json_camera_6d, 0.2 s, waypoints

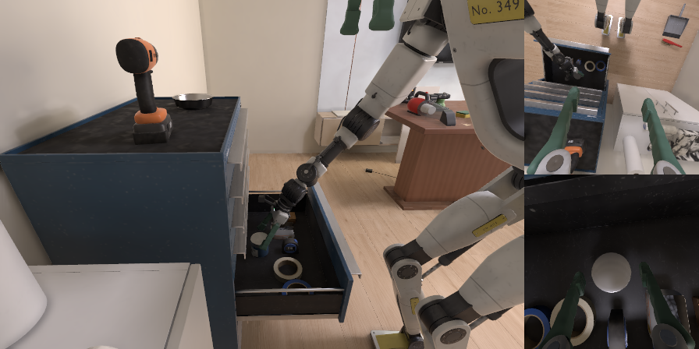R 1 263 1056, -49 80 35, -9 -45 89, 108. L 172 -253 422, 0 89 45, 2 45 -89, 124. Camera 798, 0 -89 -45
{"right": {"position": [0.001, 0.263, 1.056], "rotation": [-0.867, -0.408, -0.288, -0.085, -0.447, 0.890], "gripper": 0.108}, "left": {"position": [0.172, -0.253, 0.422], "rotation": [1.000, -0.012, 0.022, 0.025, 0.452, -0.892], "gripper": 0.124}}

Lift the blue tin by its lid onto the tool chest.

{"right": {"position": [-0.006, 0.276, 1.061], "rotation": [-0.867, -0.408, -0.286, -0.083, -0.449, 0.890], "gripper": 0.108}, "left": {"position": [0.172, -0.253, 0.422], "rotation": [1.000, -0.012, 0.021, 0.025, 0.452, -0.892], "gripper": 0.124}}
